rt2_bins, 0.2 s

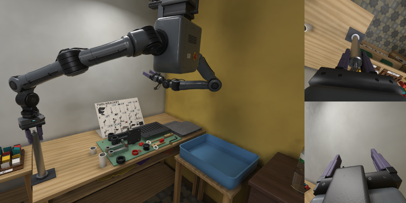R 377 -237 1286, 92 8 39, 6 -100 6, 94. L 471 612 991, 1 0 -100, 8 100 0, 34. Base. Camera -407 881 1394, 53 -81 -26, -83 -55 2

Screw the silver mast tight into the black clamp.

0 128 128 128 128 128 128 0 128 128 128 129 129 46 255 128 128 128
